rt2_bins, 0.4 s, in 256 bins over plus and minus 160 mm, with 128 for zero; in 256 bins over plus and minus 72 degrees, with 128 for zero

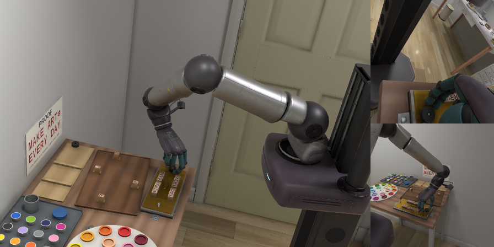R 411 -139 37, 1 0 -100, -67 74 -1, 29, tips 15 25 124, 24 68 125, 7 69 125, -10 40 66, -21 39 59. Base. Camera 532 1216 1005, -9 -86 -51, -99 2 14

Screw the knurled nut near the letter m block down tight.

0 128 129 127 128 129 181 203 128 132 128 128 125 128 128 124 128 128 128 128 128 128 128 128 128 128
